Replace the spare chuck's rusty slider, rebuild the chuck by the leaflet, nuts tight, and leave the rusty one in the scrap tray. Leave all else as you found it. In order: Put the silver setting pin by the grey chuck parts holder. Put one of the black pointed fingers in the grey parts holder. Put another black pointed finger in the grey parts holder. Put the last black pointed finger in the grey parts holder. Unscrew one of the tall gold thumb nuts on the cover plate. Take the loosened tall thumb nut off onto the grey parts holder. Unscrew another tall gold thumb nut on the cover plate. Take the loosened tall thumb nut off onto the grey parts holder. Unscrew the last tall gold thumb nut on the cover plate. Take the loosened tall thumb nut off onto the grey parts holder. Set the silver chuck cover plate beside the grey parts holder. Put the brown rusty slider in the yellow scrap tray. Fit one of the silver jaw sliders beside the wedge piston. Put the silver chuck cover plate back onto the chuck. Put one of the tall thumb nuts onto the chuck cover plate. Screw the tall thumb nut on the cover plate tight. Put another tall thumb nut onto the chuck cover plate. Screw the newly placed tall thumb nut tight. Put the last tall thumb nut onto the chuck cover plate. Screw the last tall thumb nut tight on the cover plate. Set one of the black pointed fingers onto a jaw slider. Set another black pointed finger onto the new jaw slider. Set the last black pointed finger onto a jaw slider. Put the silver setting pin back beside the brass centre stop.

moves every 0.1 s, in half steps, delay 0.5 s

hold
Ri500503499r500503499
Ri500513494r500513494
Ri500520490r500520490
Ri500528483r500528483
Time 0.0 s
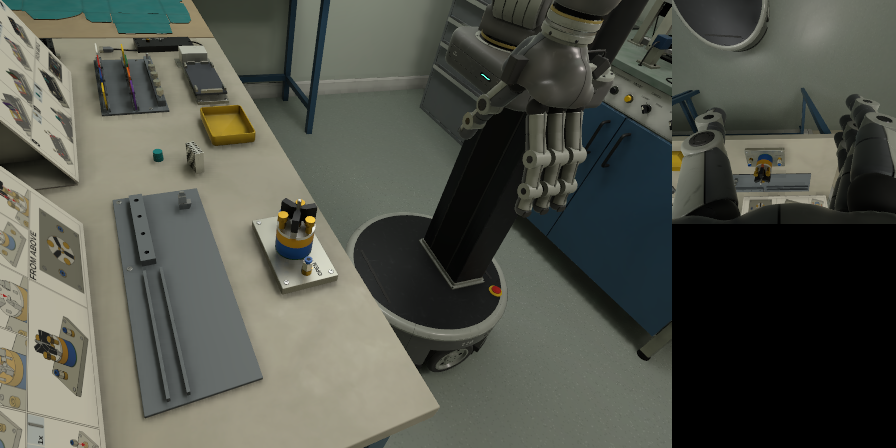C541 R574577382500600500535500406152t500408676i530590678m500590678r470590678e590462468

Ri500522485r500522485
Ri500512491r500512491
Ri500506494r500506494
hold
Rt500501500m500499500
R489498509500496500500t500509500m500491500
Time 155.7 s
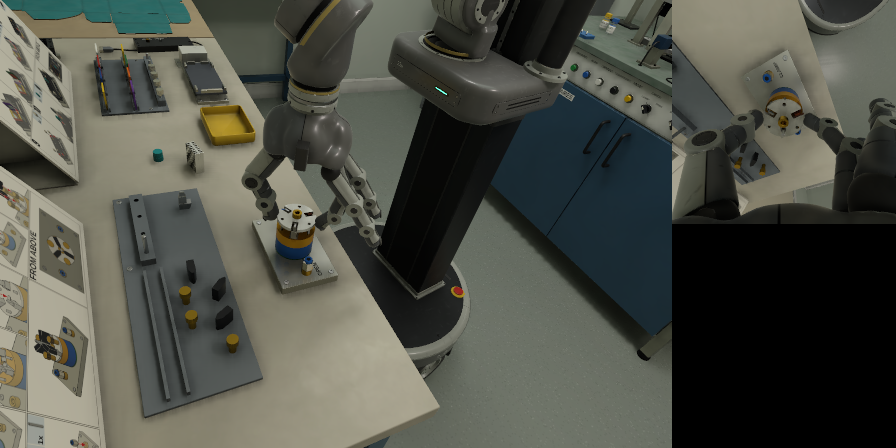C541 R502603371500600500599500490053t500460676i530613667m500537678r470613667e518477451

R394506500
R394512500
R398520497500500502500
R400530497
R406542499
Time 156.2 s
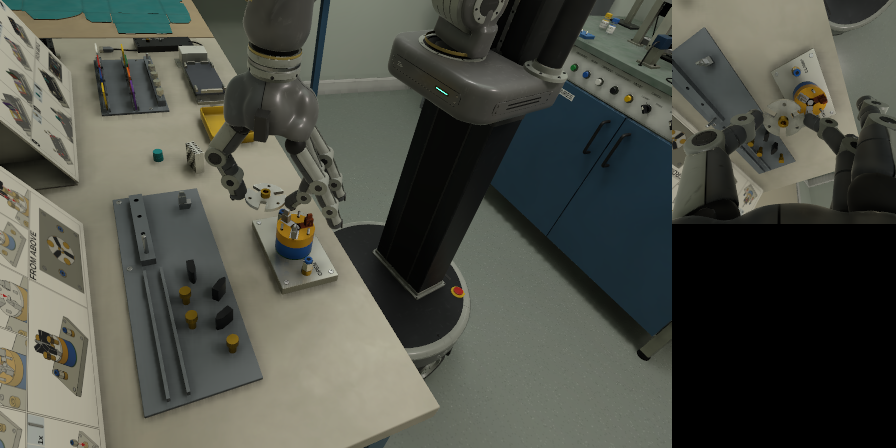C541 R487596371500600500599500490053t500460676i530601674m500537678r470601674e515479453

R420554500
R444564498
R468560498
R488542499
R498522500
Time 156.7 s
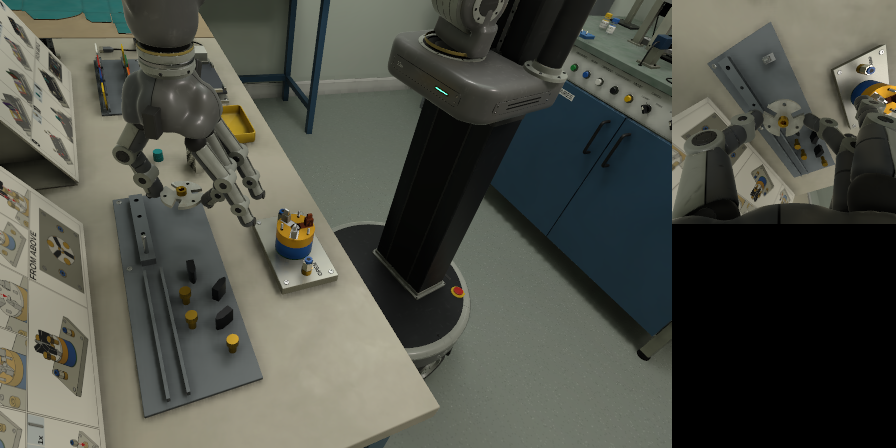C541 R458600371501600500600499490053t500460676i530600675m500537678r470600675e503493449

hold
hold
hold
hold
hold
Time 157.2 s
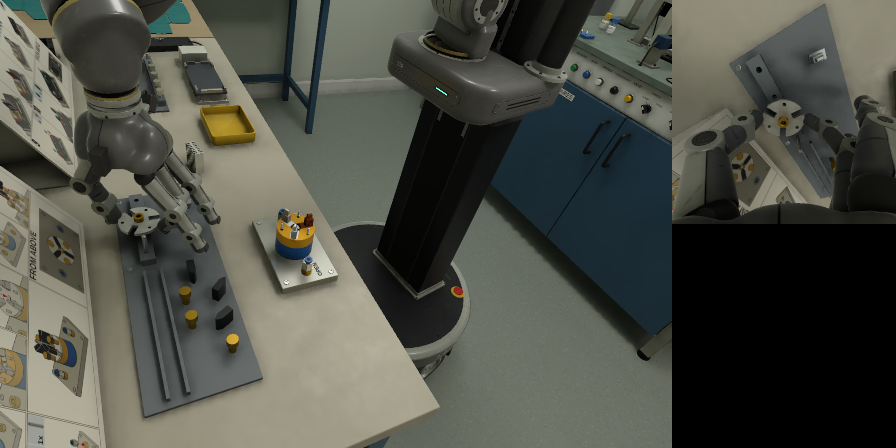C541 R444615370501600500599499490053t500460676i530600675m500537678r470600675e496507445

R500506500
R500512500500500502500
R500510500
R502504500
hold
hold
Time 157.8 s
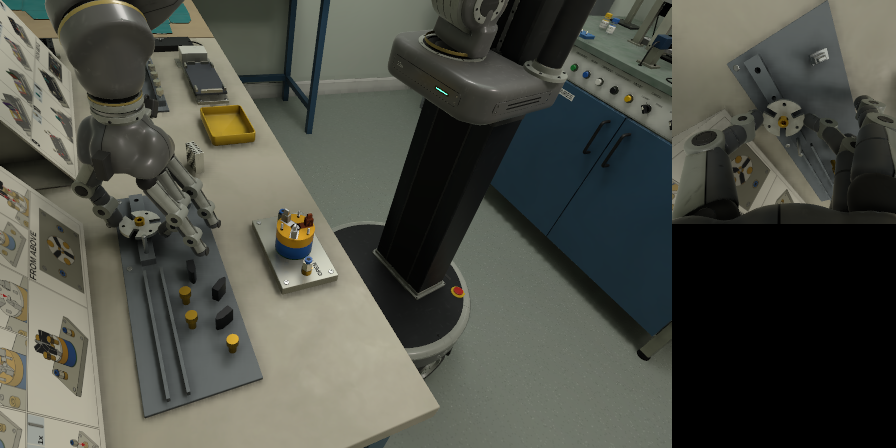C541 R444616370500600500599500490053t500460676i530600675m500537678r470600675e496507445

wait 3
Rt500503499m500495499
Rt500499500m500499500
Rt500498500m500502500
Rt500497500m500503500
Rt500496500m500504500
Rt500495500i500507496m500506500r500507496
Ri500514491r500514491
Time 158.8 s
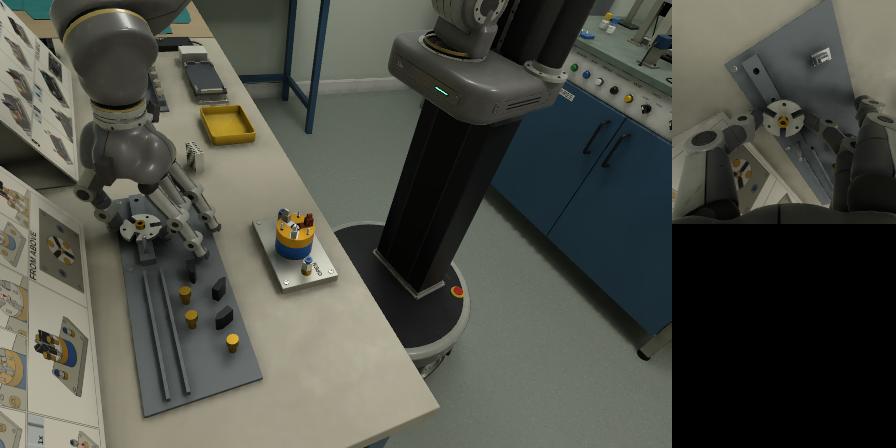C541 R445618371499600500599501490054t500460676i530600675m500537678r470600675e496508444

Rt500498500i500519487r500514491
Ri500517488r500513491
Ri500512491r500512490
Ri500507494r500510492
hold
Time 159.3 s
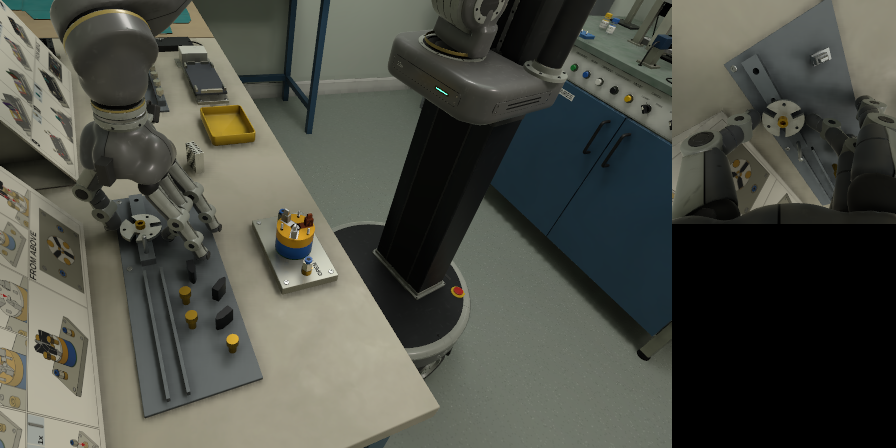C541 R445618371499600500599501490064t500455676i530603673m500542678r470603673e496508444

R500492500
R500478500i500503497r500501499
R500468500i500504496e501490508
R500470502500500498500
R498478502i500505496
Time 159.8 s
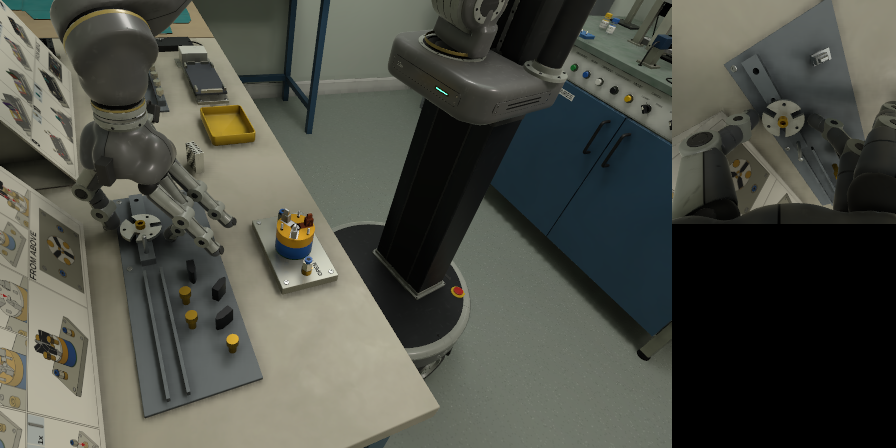C541 R445618371499600500599501490067t500454676i530623659m500544678r470623659e496508444

Ri500503497
Ri500503497
Ri500501499
R500500500
Rt500497501m500503501
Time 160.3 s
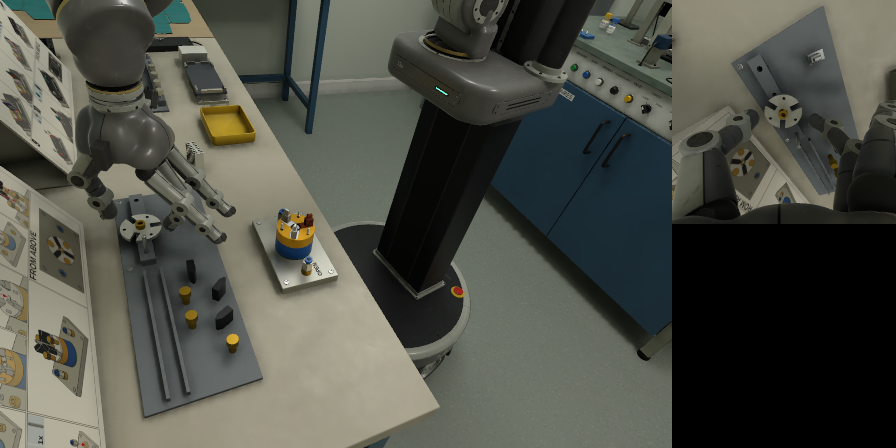C541 R445612371500600500600500490067t500454676i530622660m500544678r470624657e496506446

Rt500486504m500514503
Rt500470504m500530503
Rt500460500m500538500
Rt500469498m500533497
hold
Rt500490497
hold
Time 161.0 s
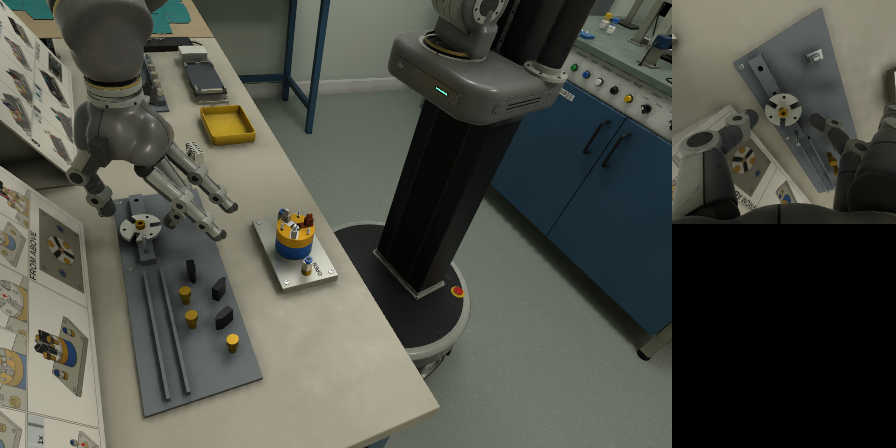C541 R445611371500600500600500490074t500450677i530625657m500548679r470625657e497505446

hold
R512486501500506500500t500506499m500492500
R524472500500512500500t500511500m500488500
R534470502500516500500t500511500m500489500
R540476501500520500500t500509499m500490499
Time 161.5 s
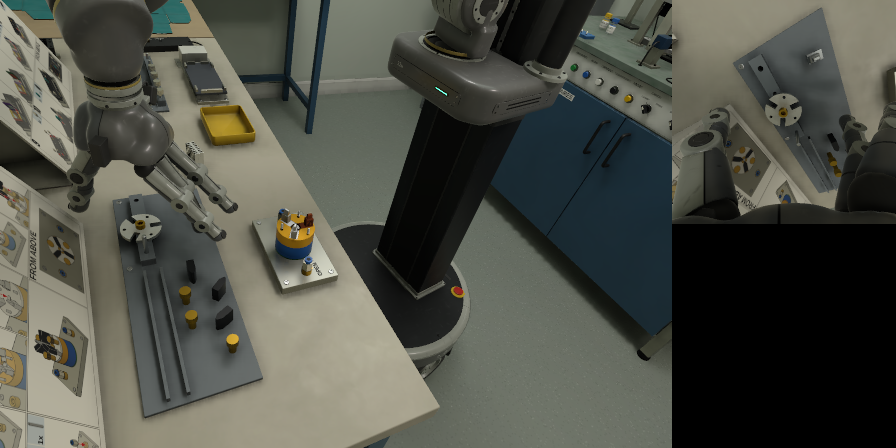C541 R445611371500600500600500490152t500411677i530625657m500590678r470625657e497505446

R544482503500522500500t500507499m500489499
R548482502500522498500t500507499m500489499
R548484502502522498500t500507500m500488500
R546488503502522500500t500507500m500487500
R548490500500522500500t500507500m500487501
